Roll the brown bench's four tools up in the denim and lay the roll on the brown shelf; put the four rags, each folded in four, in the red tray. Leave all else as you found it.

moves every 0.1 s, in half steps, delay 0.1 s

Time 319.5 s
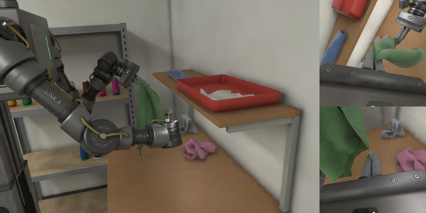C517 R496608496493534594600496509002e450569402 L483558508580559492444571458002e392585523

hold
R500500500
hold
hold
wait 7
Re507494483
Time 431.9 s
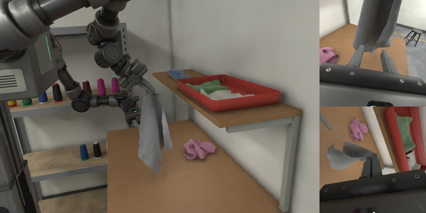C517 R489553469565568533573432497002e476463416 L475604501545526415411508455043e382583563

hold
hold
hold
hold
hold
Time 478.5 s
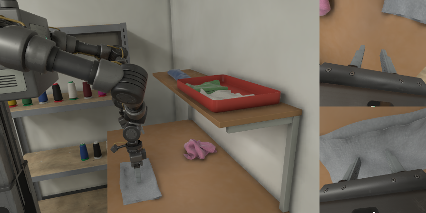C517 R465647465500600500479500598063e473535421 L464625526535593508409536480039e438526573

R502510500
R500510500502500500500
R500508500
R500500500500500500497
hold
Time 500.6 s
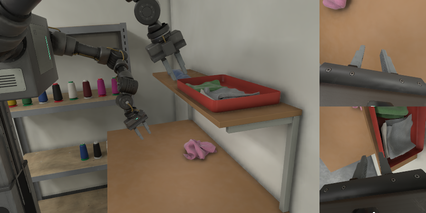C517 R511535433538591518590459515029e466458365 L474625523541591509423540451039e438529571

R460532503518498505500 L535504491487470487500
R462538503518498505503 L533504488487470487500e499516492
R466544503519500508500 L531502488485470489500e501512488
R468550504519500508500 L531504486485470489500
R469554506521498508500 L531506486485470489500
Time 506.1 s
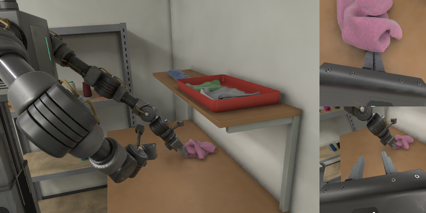C517 R478603449511529595599490491043e452534344 L524647509559580513521500402002e434554515

L498502500500500500500
hold
hold
hold
hold
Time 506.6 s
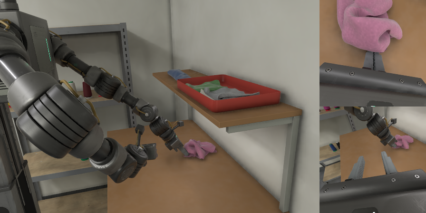C517 R478603449511529595599490491043e452534344 L524647509559580513522500402002e434554515

L499490492
L482490495e523484586
L466488501502502500500e522480602
R500500502 L450478500504504502500
L445462490504508502500
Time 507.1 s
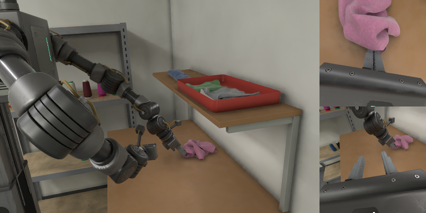C517 R479603449511529595599490491043e452534344 L519645508559580513521501402002e437552528

L443456486506514502500
L441456485510518505500
L443456486512522507500
L447454486512526507500e511468539
L451454486514528505500e512466531
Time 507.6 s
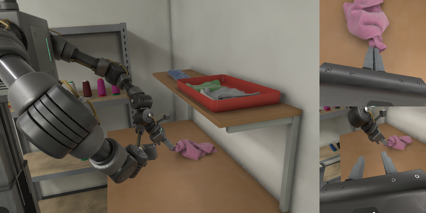C517 R479603449511529595599490491043e452534344 L504634504558581510506509401002e439545548

L455454487514528505500e510468525
L457454489514530505500e510468523
L463452489512530505500
L465452489514532503500
L467452489514534503500
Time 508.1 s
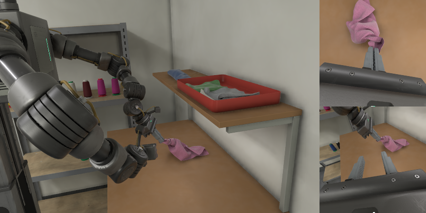C517 R479603449511529595599490491043e452534344 L494623501557582505482519403002e442537555

L469452490514536501500
L473452492512534501500e511456515
L477450492512534499500e511454515
L481446492512534497500e511452517
L485446493512534497500e511450517
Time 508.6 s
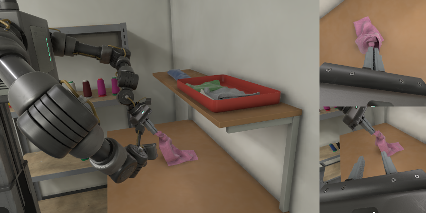C517 R479603449511529595599490491043e452534344 L486609499557582496452530418002e444527560

L488444495510534497500e507448519
L490442495510534497500
L490438497510534495500
L490436497511534493500
L492436497511532493500
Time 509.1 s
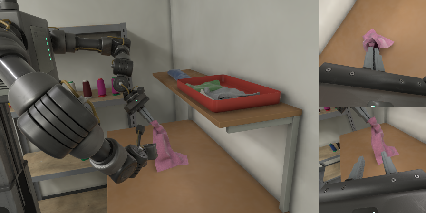C517 R479603449511529595599490491043e452534344 L483594498558581487431540440002e446514565

L494436496511532491500e499444518
L496436498511532491500
L498434498509530491500
L500432498509530491500
L504430500509530489500
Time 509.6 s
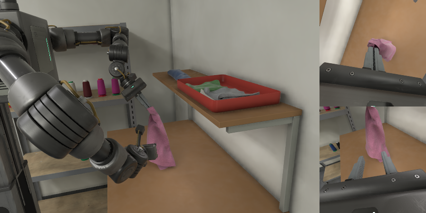C517 R479603449511529595599490491043e452534344 L481577497559577477421551465002e445500571

L508432501509530489500
L510430501509528489500e482456529
L514430503509526487500e478454530
L516428501507526487500e478456528
L516432501507524487500
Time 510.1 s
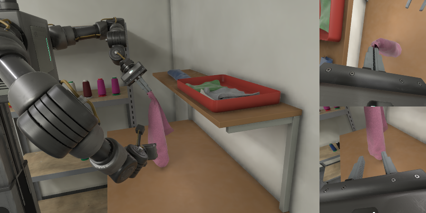C517 R479603449511529595599490491043e452534344 L484559497561573468421561491002e440488578

L512448503505520490500
L508466503502512494500
L506484502
hold
L500500498500500500500
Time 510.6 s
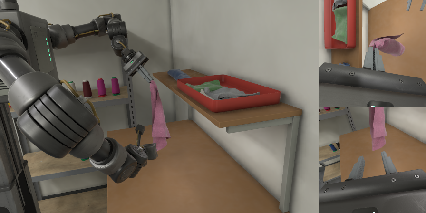C517 R479603449511529595599490491043e452534344 L486549498561570463425566502002e436482583

hold
hold
hold
hold
hold
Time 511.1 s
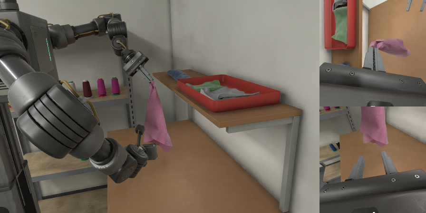C517 R479603449511529595599490491043e452534344 L486549497561570463425566502002e436482583

hold
hold
hold
hold
hold
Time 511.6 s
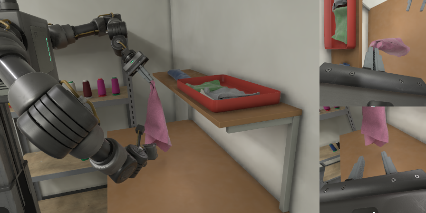C517 R479603449511529595599490491043e452534344 L486549497561570463425566502002e436482583

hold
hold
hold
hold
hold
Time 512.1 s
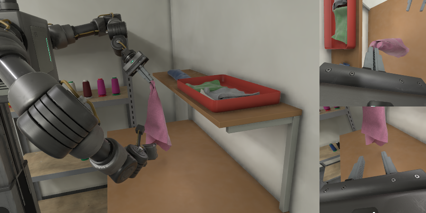C517 R479603449511529595599490491043e452534344 L486549497561570463425566502002e436482583

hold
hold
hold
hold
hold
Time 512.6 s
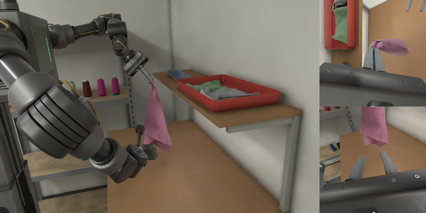C517 R479603449511529595599490491043e452534344 L486549497561570463425566502002e436482583

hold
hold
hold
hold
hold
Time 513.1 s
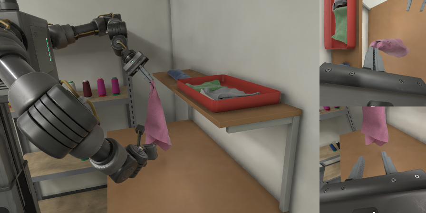C517 R479603449511529595599490491043e452534344 L486549497561570463425566502002e436482583

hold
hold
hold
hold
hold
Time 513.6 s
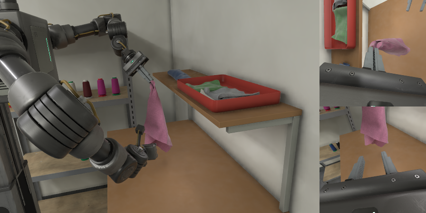C517 R479603449511529595599490491043e452534344 L486549497561570463425566502002e436482583

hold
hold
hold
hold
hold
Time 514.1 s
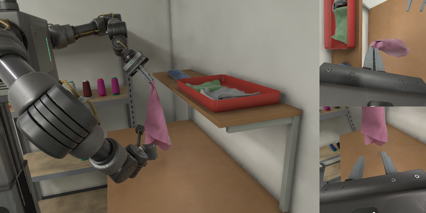C517 R479603449511529595599490491043e452534344 L486549497561570463425566502002e436482583

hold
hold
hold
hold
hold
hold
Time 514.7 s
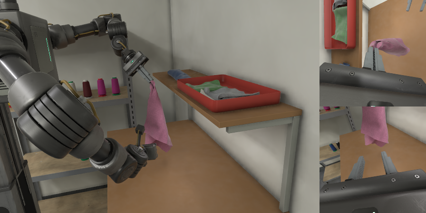C517 R479603449511529595599490491043e452534344 L486549497561570463425566502002e436482583

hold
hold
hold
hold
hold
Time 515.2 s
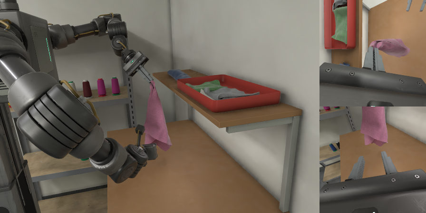C517 R479603449511529595599490491043e452534344 L486549497561570463425566502002e436482583

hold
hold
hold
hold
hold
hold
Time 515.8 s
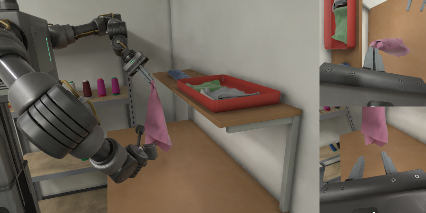C517 R479603449511529595599490491043e452534344 L486549497561570463425566502002e436482583

R496500502502504504500 L500500502500494500500
R494498506504510506500 L502500502500486500500
R489496509503518508500 L504500502500480500500
R487496511505522508500 L504498502500476498500
R489496513505522508500 L504498502502476498500
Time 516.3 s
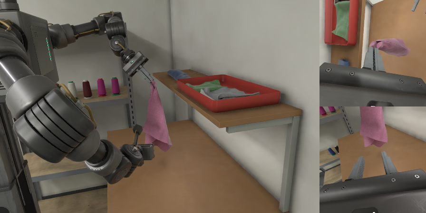C517 R477602450519528594598495482043e451536343 L487549498564570470425566494002e438481579

R491496517505522508497 L502500502502478500500
R494494522506524506497 L504500502500480500500
R494494524504526504500 L504500504500484500500
R494490528504526502500 L502500504500486500500
R496488530502526500500 L502498502500488500500
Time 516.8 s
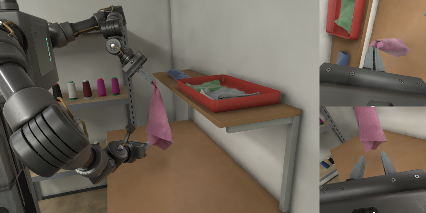C517 R475601455537526589592502461040e447543344 L488549499569570482427566481002e442475569

R496488530502526498500 L502500500500488500500e506478470
R496486532500528498500 L502500502500488500500
R496488532500528498500e491552541 L500500502502490500500
R496488532500526496500 L500500502502490500500
R496490532500526496500 L502500502500488500500
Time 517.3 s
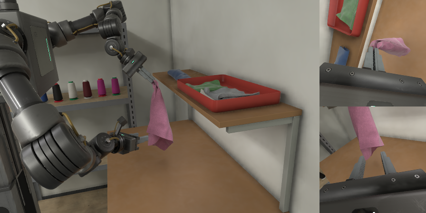C517 R474598463555524580582502443040e444554352 L488549499570570488430566475002e444471561

R498492532500524496497 L502500502500486500500
R498498532502524498500 L502500500500484500500
R502502532502524498500 L502500500500482500500e506478452
R510506533502524498500 L504498502500478500500e501462440
R513508535500522498500 L504498504500474500500e496452425
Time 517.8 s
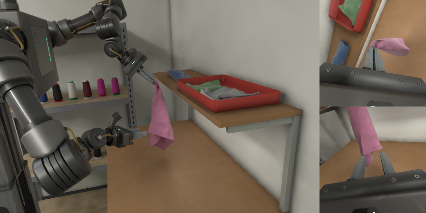C517 R474597472573522564566501425037e438570366 L489549499571570499434566464002e446468552

R512508529500518498500 L504500504500474500500e494458423
R510506521500514498500 L504500504500474500500e492464425
L502500502502474500500e490468427
L504498502502474500500e489474433
L504498502500474500500
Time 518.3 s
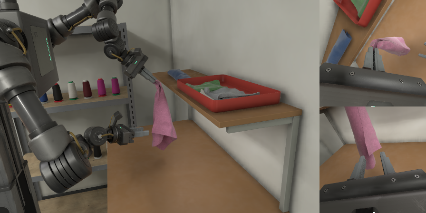C517 R477599477581521555557500418037e433578380 L490549501569570515444566450002e444457533

L504500502500476500500
L502502504500480500500e499500466
L502500504500486500500
L500498502500492500500
hold
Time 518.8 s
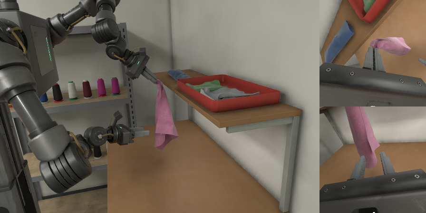C517 R477599477581521555557500418037e433578379 L491549501566570527454566441002e443456523

hold
hold
hold
hold
hold
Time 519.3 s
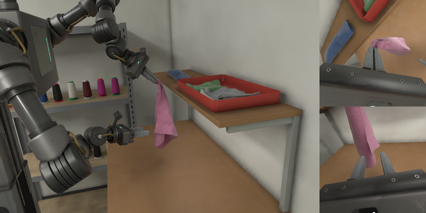C517 R477599477581521555557500418037e433578379 L491549501566570528454566441002e443456522

hold
hold
hold
hold
hold
hold
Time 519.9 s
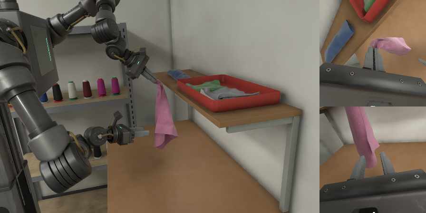C517 R477599477581521555557500418037e433578379 L491549501566570528454566441002e443456522

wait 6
R504500504500502502500
R510502507500504502497
R515502511500508502500
R517502513500510502500
R519502513500510500500
